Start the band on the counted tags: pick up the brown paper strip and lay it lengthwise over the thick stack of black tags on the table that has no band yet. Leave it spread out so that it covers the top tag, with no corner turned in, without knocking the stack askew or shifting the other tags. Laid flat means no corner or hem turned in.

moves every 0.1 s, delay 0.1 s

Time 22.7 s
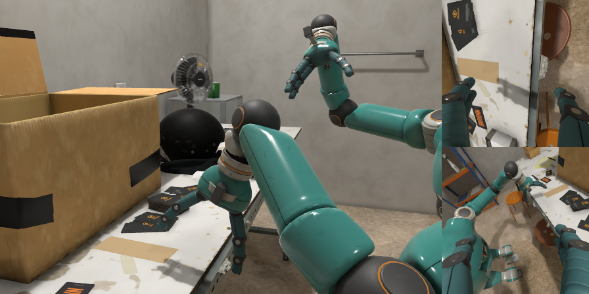C513 R557511471477560423420533550126t500425646i512574647m488574647e597541544 L489577393463592515585540466126t500575645i512426647m488426647e536557322

L488519504499506498500
L488520505499506498500
L488520504499505498500
L493518503499503499500
L498515501
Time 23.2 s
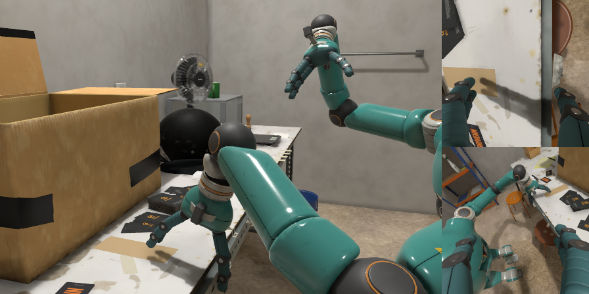C513 R557511471477560423420533550126t500425646i512574647m488574647e597541544 L483587396468593516583536458126t500575645i512426647m488426647e535559324

L504509498
L510505495
L515504492500500499500
L520503490i500504501m500503501
L525502488i500505502m500504502
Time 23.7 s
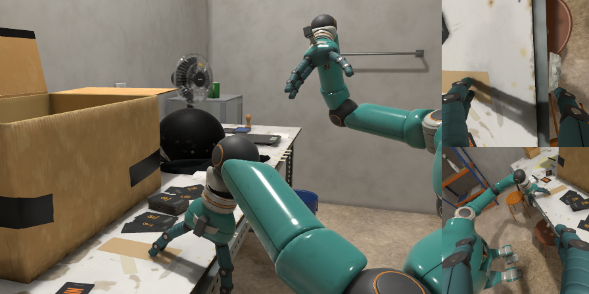C513 R557511471477560423420533550126t500425646i512574647m488574647e597541544 L486591395467593517582537457126t500575645i512423645m488423645e537560321

L527502486i500506502m500505502
L528502486i500506503m500506502
L528502486i500506503
L526502487i500506503m500506502
L523503488
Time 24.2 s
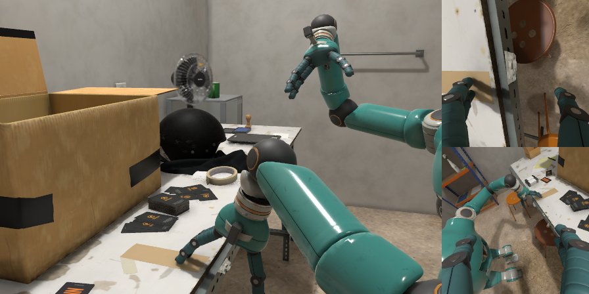C513 R557511471477560423420533550126t500425646i512574647m488574647e597541544 L499591388467593517582537457126t500575645i512424646m488425646e545556310

L519503491i500507502m500505502
L514501493i500507503m500505503
L508494496
L503487498t500496500i500508501m500507501
L499489501500500500500t500497501i500501500m500501500
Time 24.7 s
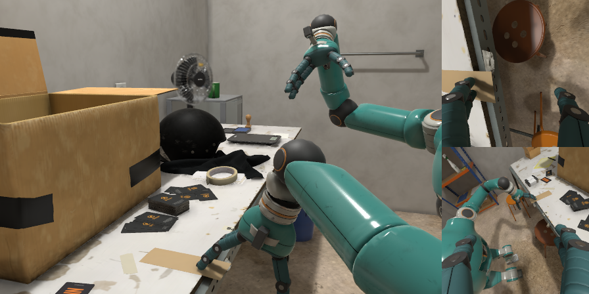C513 R557511471477560423420533550126t500425646i512574647m488574647e597541544 L507590384467593517582537457126t500575645i512428648m488427648e550551304

L496495502501500502500t500497500i500499498m500499498
L496500503501499502500t500496500i500501499m500501499
L496500502501499502500
L496500503501499502500t500496499i500504499m500504499
L496500502502499503500t500493499i500507499m500507499
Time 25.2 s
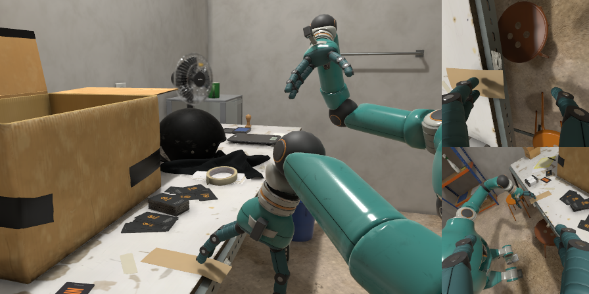C513 R557511471477560423420533550126t500425646i512574647m488574647e597541544 L506587385465592518582539458120t500569646i512432647m488432647e549550305

L496501503502499503500t500498500i500501500m500501500
L496500503501499503500t500499501i500501501m500501501
L496500503501499502500t500496500i500505500m500505500
L496500502501499502500t500490500i500509500m500509500
L496500502501499503500t500490499i500510499m500510499
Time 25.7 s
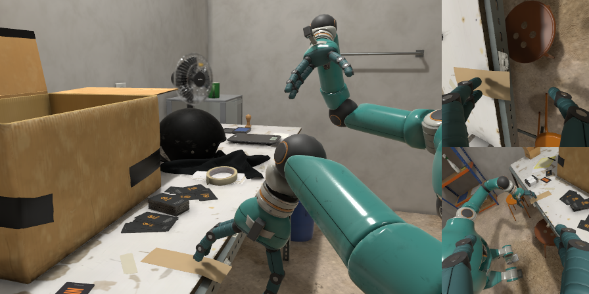C513 R557511471477560423420533550126t500425646i512574647m488574647e597541544 L503587386460590520581544461109t500564646i512438647m488437647e549552305

L496500502501499503500t500492500i500511500m500511500
L496500503501499503500t500495500i500505500m500505500
L496500503502499503500t500495500i500505500m500505500
L496500502502499503500t500494500i500505500m500505500
L496500501501499502500t500493500i500509500m500509500
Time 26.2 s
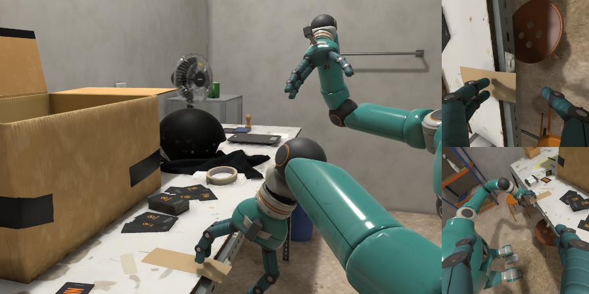C513 R557511471477560423420533550126t500425646i512574647m488574647e597541544 L501587388456587521579549463085t500552646i512450647m488450647e549553306

L496499502501499503500t500492500i500505500m500505500
L496500503501499503500t500492500i500505500m500508500
L496500502501499503500t500493500i500505500m500505500
L496500502501499502500t500493500i500509500m500508500
L496500502501499502500t500496500i500505500m500505500
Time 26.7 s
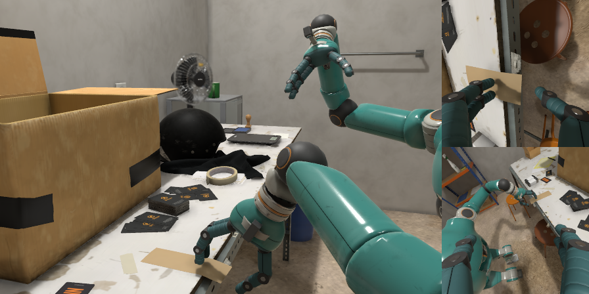C513 R557511471477560423420533550126t500425646i512574647m488574647e597541544 L499587389451584522577554466064t500541646i512459647m488460647e549554306

L496500502501499503500t500495500i500508500m500508500
L496499502501499503500t500495500i500505500m500505500
L497499502501499503500t500491500i500508500m500508500
L496500502501499503500t500495500i500505500m500505500
L496500502501499503500t500495500i500508500m500508500
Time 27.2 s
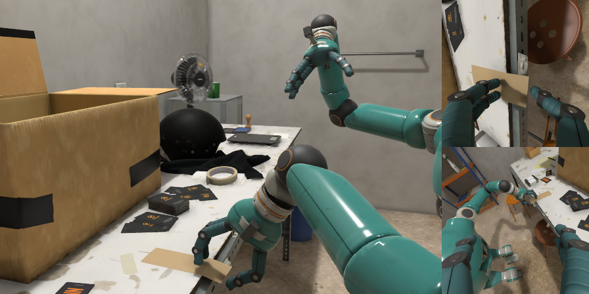C513 R557511471477560423420533550126t500425646i512574647m488574647e597541544 L497587390447581522575558469047t500532646i512469647m488469647e548555306

L496500502501499502500t500494500i500505500m500505500
L497499501501499502500i500505500m500505500
L498499501t500497500i500502500m500501500
Lt500498499i500503499m500503499
Lt500498500i500503500m500503500
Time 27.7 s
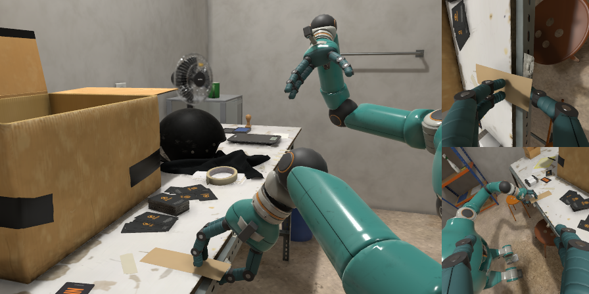C513 R557511471477560423420533550126t500425646i512574647m488574647e597541544 L495586390443579523573561471031t500524646i512476647m488476647e548556307

Lt500497500i500502500m500502500
Li500502500m500502500
L501499500t500495500i500505500m500505500
L501497499t500495500
L501496499t500495500i500505500m500505500
L500495500t500495500i500505500m500505500
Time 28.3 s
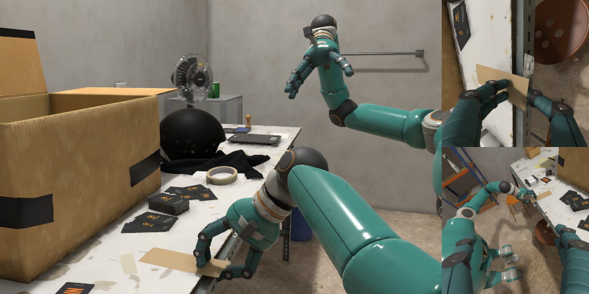C513 R557511471477560423420533550126t500425646i512574647m488574647e597541544 L495586390443579523573561471018t500518646i512482647m488482646e548556307

L500495501t500495500i500505500m500505500
L500495500t500495500i500505500m500505500
L501496500t500495500i500505500m500505500
L501496499t500495500i500505500m500505500
L502497499t500495500i500505500m500505500
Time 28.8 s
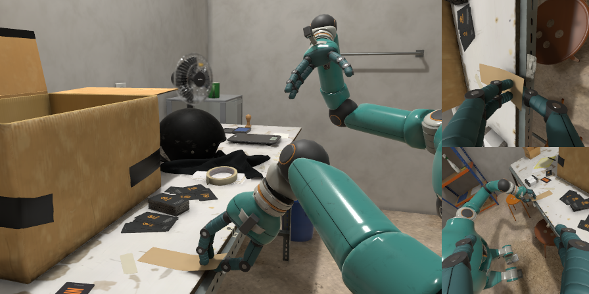C513 R557511471477560423420533550126t500425646i512574647m488574647e597541544 L496583391443579523573561471004t500510646i512489647m488489647e548555307

Lt500495500i500505500m500505500
L501499500t500495500i500505500m500505500
Lt500495500i500505500m500505500
Lt500494499i500506499m500506499
Li500504498m500504498
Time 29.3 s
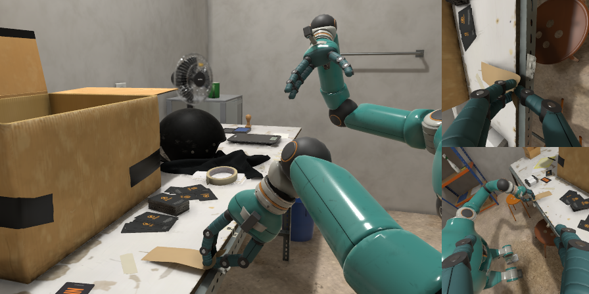C513 R557511471477560423420533550126t500425646i512574647m488574647e597541544 L496582390443579523573561471000t500506647i512494648m488494648e548554307

Lt500494497i500505498m500505498
hold
L500499500
L498492501
L495483502
L492473505
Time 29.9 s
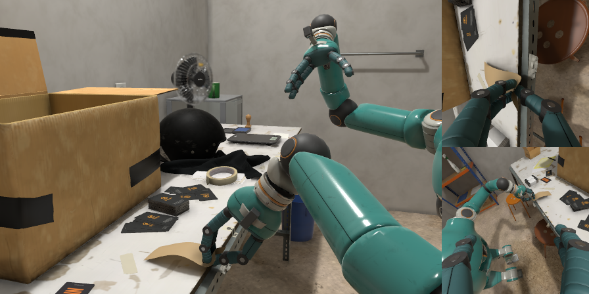C513 R557511471477560423420533550126t500425646i512574647m488574647e597541544 L495580391443579523573561471000t500506647i512494648m488495648e547554307

L489465507
L487459511501502501500
L486457516501504501500
L487458521500504501500
L487460526500504501500
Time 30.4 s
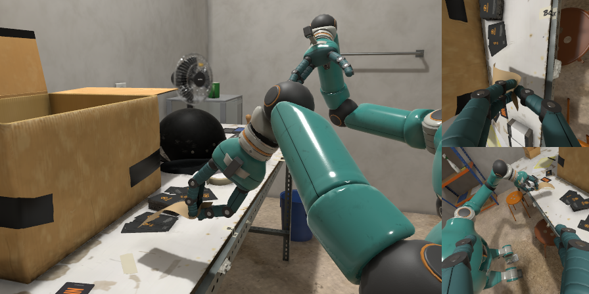C513 R557511471477560423420533550126t500425646i512574647m488574647e597541544 L489560397443578526572562469000t500506647i512494648m488495648e540549316

L487465533500505501500
L488471539501505501500
L490479544501505501500
L492486547500505501500
L493494548500505501500e487498544
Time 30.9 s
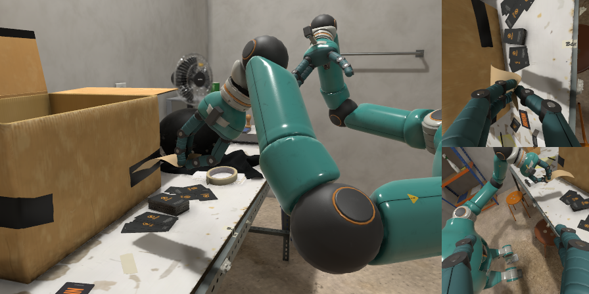C513 R557511471477560423420533550126t500425646i512574647m488574647e597541544 L483544417445578531568563462000t500506647i512494648m488495648e528544337

L494499549501505501500
L495503545501504501500
L497504541501504501500
L498505531501503501500
L498504522501502501500
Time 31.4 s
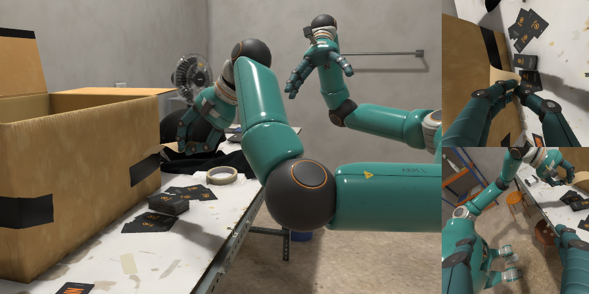C513 R557511471477560423420533550126t500425646i512574647m488574647e597541544 L481545441447577536564564457000t500506647i512495648m488495648e524542358

L499502511
hold
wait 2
L500500500
hold
L500504501
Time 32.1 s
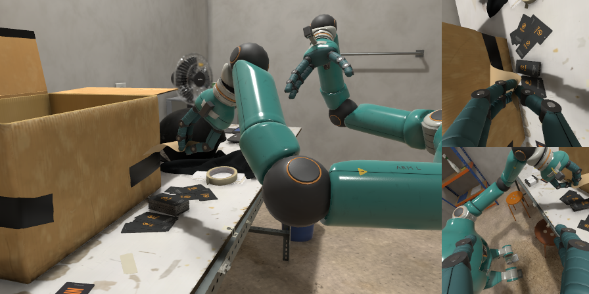C513 R557511471477560423420533550126t500425646i512574647m488574647e597541544 L481545445447576537563565457000t500506647i512495648m488495648e523542362

L500512502499500499500
L500520503498499498500
L499524503499498498500
L499527504499498498500
L500528504498499498500
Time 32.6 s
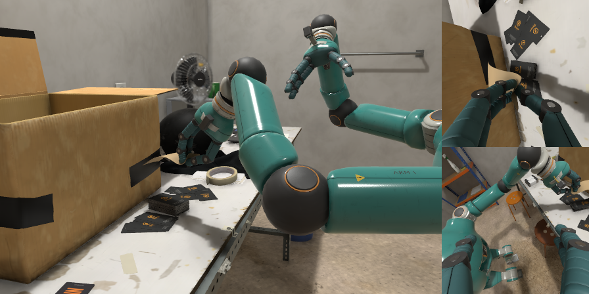C513 R557511471477560423420533550126t500425646i512574647m488574647e597541544 L481554446448578534566562457000t500506647i512495648m488495648e523546362

L499528504498499498500e501515504
L499528504499498497500e501516505
L497528505499498497500
L494527506498498498500
L496522504498499497500
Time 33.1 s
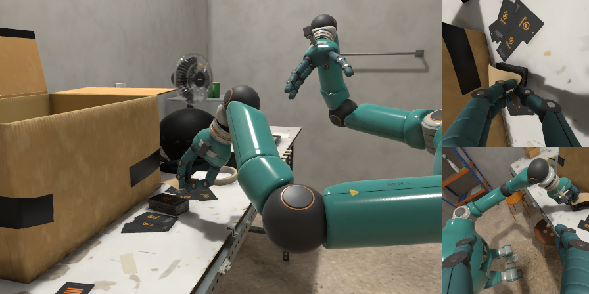C513 R557511471477560423420533550126t500425646i512574647m488574647e597541544 L480569449451582531570558457000t500506647i512495648m488495648e524553364

L502516499497499495500
L506510496496500494500
L505506497497500495500
L503503498498500497500
hold
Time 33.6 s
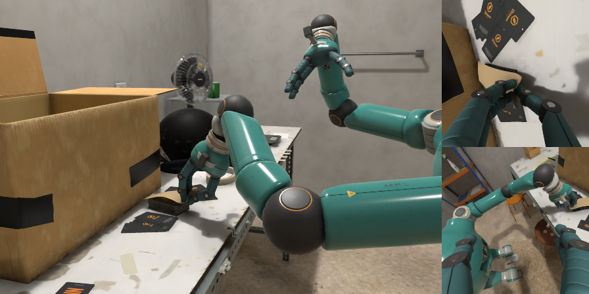C513 R557511471477560423420533550126t500425646i512574647m488574647e597541544 L481576448458587526575550455000t500506647i512494648m488495648e524555366

L500500500
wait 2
L500500500500499500500
L500500500500497500500
Lt500498498i500501499m500501499
Lt500506499i500494499m500494499
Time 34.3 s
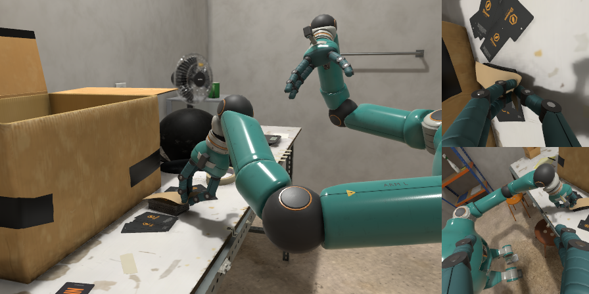C513 R557511471477560423420533550126t500425646i512574647m488574647e597541544 L481576448458587524576549456000t500506647i512494648m488495648e524555367

Lt500511499i500489499m500489499
Lt500511499i500489499m500489499
Li500493500m500493500
Lt500503500
hold
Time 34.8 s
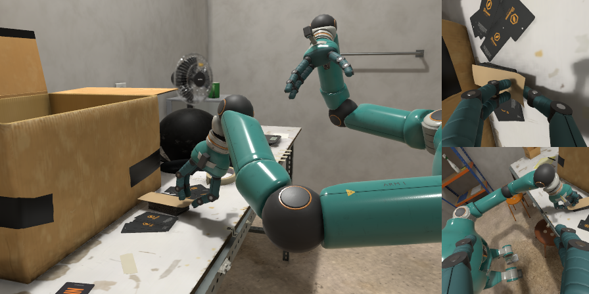C513 R557511471477560423420533550126t500425646i512574647m488574647e597541544 L481576448457587524576549457016t500517645i512484646m488484646e524555367

L501500500t500504500i500495500m500495500
L506500497
L511499493
L517495489t500505500i500495500m500494500
L520488486500501499500m500496500
L520475486500502499500t500507500i500493500m500493500
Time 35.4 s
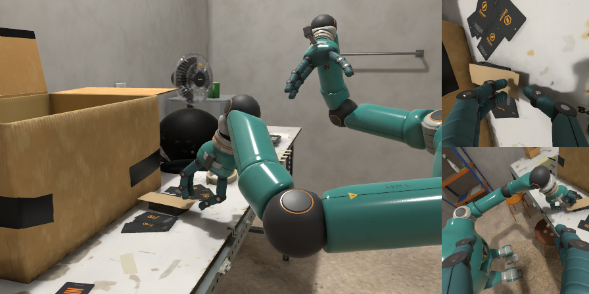C513 R557511471477560423420533550126t500425646i512574647m488574647e597541544 L485576445457587524576549457027t500523645i512478646m488478646e524555364

L518465488500503499500t500504500i500496500m500496500e499477489
L515458491500503499500t500506500i500494500m500494500e499464491
L511457493499503499500e500460493
L507462495499503499500e501463495
L505469496500502499500e502472497
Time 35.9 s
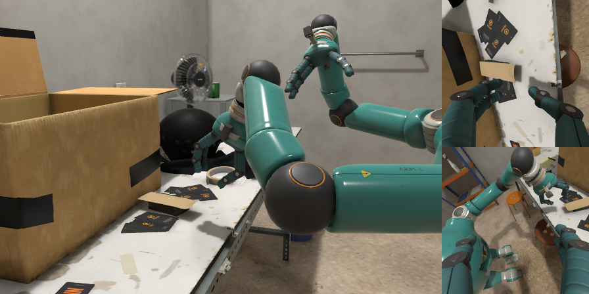C513 R557511471477560423420533550126t500425646i512574647m488574647e597541544 L494557439459588526574548453043t500531645i512471647m488470647e524541358

L503482498500501499500e502484498
hold
hold
hold
hold
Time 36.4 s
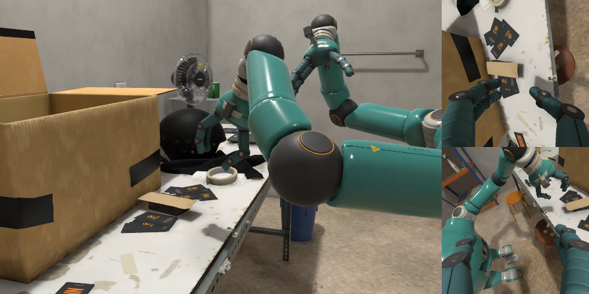C513 R557511471477560423420533550126t500425646i512574647m488574647e597541544 L496549438461588526574547451046t500532645i512469647m488469647e524533357

hold
L490503500t500499500i500501500m500501500
L480506500500499500500t500498500i500502500m500502500
L472509501500498501500t500495500i500505500m500505500
L469510502500498501500t500491500i500509500m500509500
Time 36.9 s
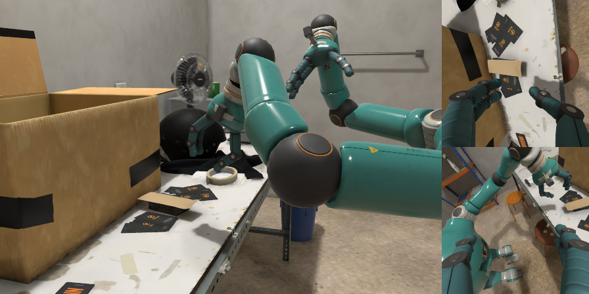C513 R557511471477560423420533550126t500425646i512574647m488574647e597541544 L490551438461588526574547452043t500531645i512471647m488470647e524534358

L467512502500497501500t500498500i500502500m500501500
L467514503501497501500t500498500i500502500m500502500
L468514505501498501500t500495500i500505500m500505500
L469515505500498501500t500495500i500505500m500505500
L470517506500498501500t500495500i500505500m500505500
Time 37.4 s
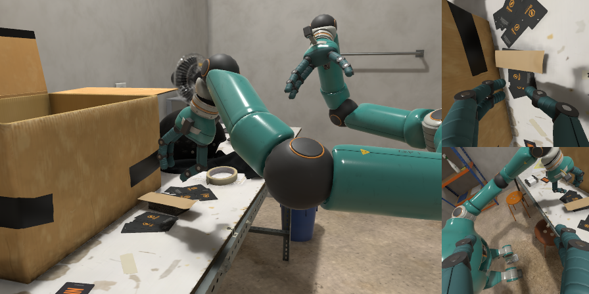C513 R557511471477560423420533550126t500425646i512574647m488574647e597541544 L473557441459588525576548456029t500523645i512478647m488477647e524536362

L471519507501497501500t500495500i500505500m500505500
L472521508501497501500t500495500i500505500m500505500
L474522509500498501500t500495500i500505500m500505500
L477523510500498502500t500495500i500505500m500505500
L480525510500498501500t500495500i500505500m500505500
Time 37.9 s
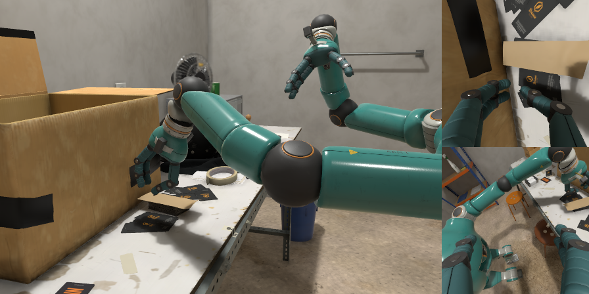C513 R557511471477560423420533550126t500425646i512574647m488574647e597541544 L458568445457587523577549459014t500516645i512485647m488484647e524539372

L484524509500498501500t500495500i500505500m500505500
L489521508501498501500t500495500i500505500m500505500
L494517506t500495500i500505500m500505500
L496512504500499501500t500495500i500505500m500505500
L499506504t500496500i500505500m500505500
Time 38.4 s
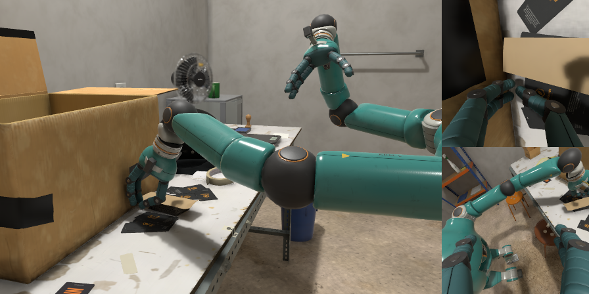C513 R557511471477560423420533550126t500425646i512574647m488574647e597541544 L451579449455587523578550462000t500508645i512492647m488491647e525543380

L501502506t500498499i500502499m500502499
L502500506t500498499i500502499m500502499
L502500506t500498499i500502499m500502499
L501500505
L501500504
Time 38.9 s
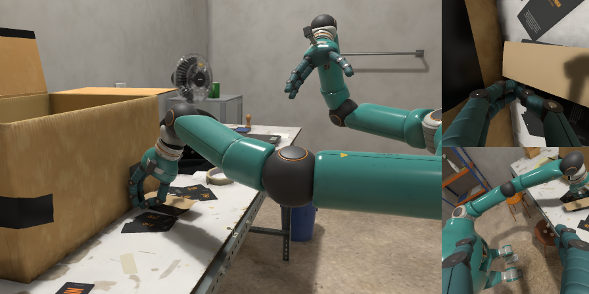C513 R557511471477560423420533550126t500425646i512574647m488574647e597541544 L452581452455586522578550462000t500505645i512495646m488495646e525544382

L501500503
L501500502
hold
hold
L499499496
L498497492
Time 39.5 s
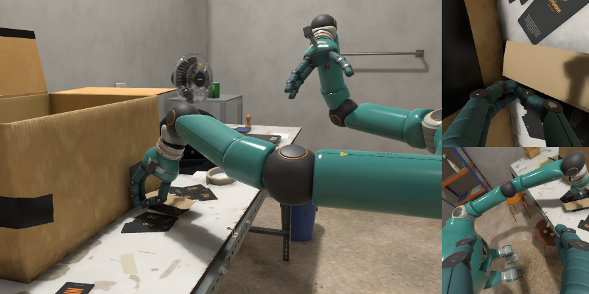C513 R557511471477560423420533550126t500425646i512574647m488574647e597541544 L452581453455586522578550462000t500505645i512495646m488495646e526544384

L500491490500500499500
L503483490
L509473490500501499500
L515467489499501499500
L522464488499501498500t500501500i500498500m500498500e498488484
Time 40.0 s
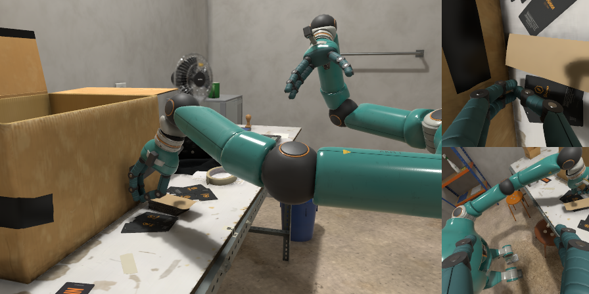C513 R557511471477560423420533550126t500425646i512574647m488574647e597541544 L454573448456587522578550462000t500505645i512495646m488495646e525541378

L528465488t500503500i500497500m500497500
L533469489499500498500t500513500i500488500m500488500
L536473490499501498500t500505500i500496500m500496500
L539476490499501497500t500510500i500490500m500490500
L539481489499501497500t500504500i500495500m500496500
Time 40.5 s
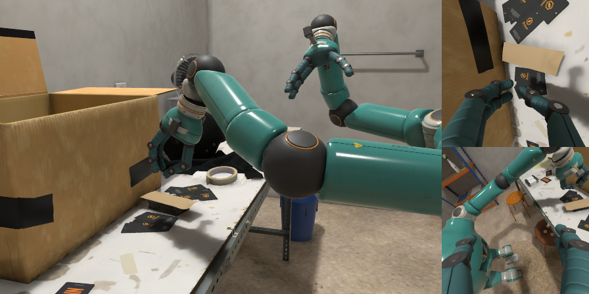C513 R557511471477560423420533550126t500425646i512574647m488574647e597541544 L469556442458588521578547460009t500514645i512488646m488488646e524535368

L534486491t500512500i500488500m500488500
L526492494t500512500i500488500m500488500
L515497497
L505499499
hold
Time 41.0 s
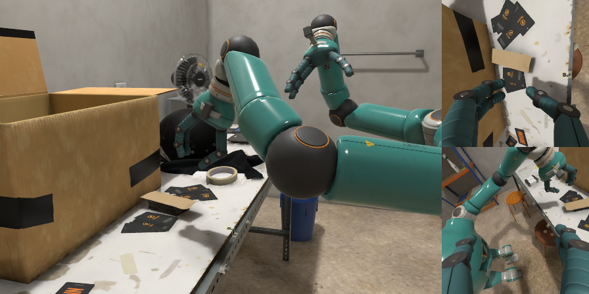C513 R557511471477560423420533550126t500425646i512574647m488574647e597541544 L485549438460589521579545458036t500527645i512474646m488474646e524533361

L500500500500500499500
hold
hold
hold
hold
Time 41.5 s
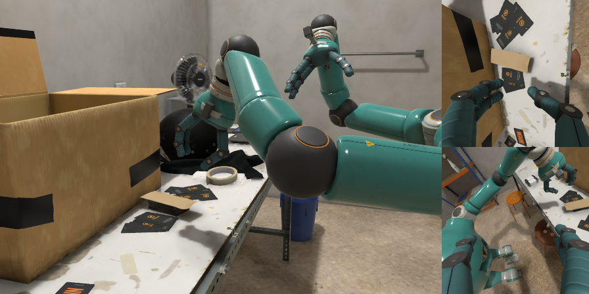C513 R557511471477560423420533550126t500425646i512574647m488574647e597541544 L485549438461590521579544458039t500529645i512472646m488472646e524532361

hold
hold
hold
hold
hold
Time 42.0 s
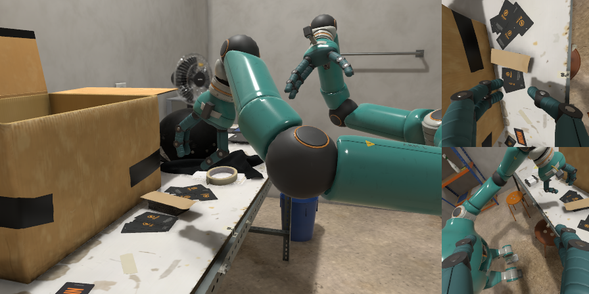C513 R557511471477560423420533550126t500425646i512574647m488574647e597541544 L485549438461590521579544458039t500529645i512472646m488472646e524532361

done
